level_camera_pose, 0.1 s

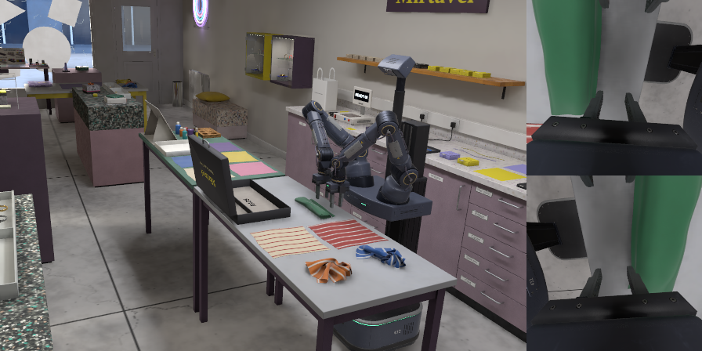R 341 885 2490, 0 100 0, -90 0 -44, 46. L 396 885 2364, 0 100 0, 90 0 43, 40. Base. Camera 1774, 1 30 95, 100 -4 0
R585721873500600500410500456046 L599721841500600500590500543040 B500500500

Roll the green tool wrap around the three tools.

R578717869500600500410500456082 L592717837500600500590500543080
